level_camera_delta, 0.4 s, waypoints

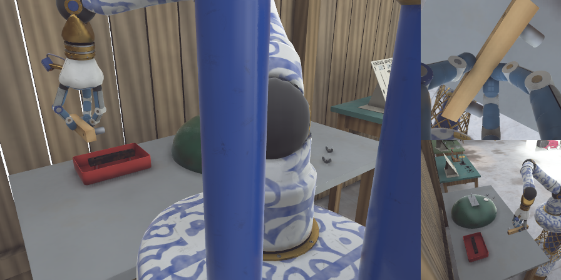R -292 224 725, -14 98 12, 77 4 64, 12, tips 0 -26 146, 4 5 145, -8 5 144. Base. Camera 481, -1 36 93, 100 3 0

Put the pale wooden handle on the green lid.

R503482498500500499488t500510497i490491493m508495495 B500500500
